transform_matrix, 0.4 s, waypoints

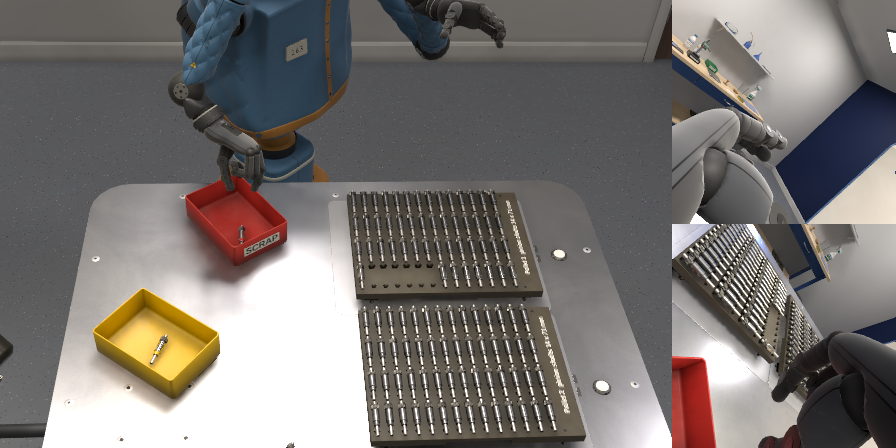R 369 -459 182, 30 -30 -91, 85 51 11, 18, tips 17 22 123, 26 70 125, 6 44 74, -13 40 66. L 516 92 362, 66 -75 -2, -75 -65 -12, 96, tips 17 13 122, 29 -106 124, 6 -107 125, -18 -107 121. Camera 1407 -1407 1411, -46 56 -69, 75 67 4
right matrix: -0.426 0.854 0.298 0.369 0.807 0.508 -0.302 -0.459 -0.409 0.111 -0.906 0.182; gripper: 0.018; thumb: 0.017 0.022 0.123; index: 0.026 0.070 0.125; middle: 0.006 0.044 0.074; ring: -0.013 0.040 0.066
left matrix: -0.080 -0.751 0.656 0.516 -0.098 -0.649 -0.755 0.092 0.992 -0.124 -0.021 0.362; gripper: 0.096; thumb: 0.017 0.013 0.122; index: 0.029 -0.106 0.124; middle: 0.006 -0.107 0.125; ring: -0.018 -0.107 0.121

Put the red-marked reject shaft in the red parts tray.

right matrix: -0.427 0.854 0.297 0.371 0.807 0.508 -0.301 -0.460 -0.409 0.111 -0.906 0.186; gripper: 0.019; middle: 0.006 0.044 0.075
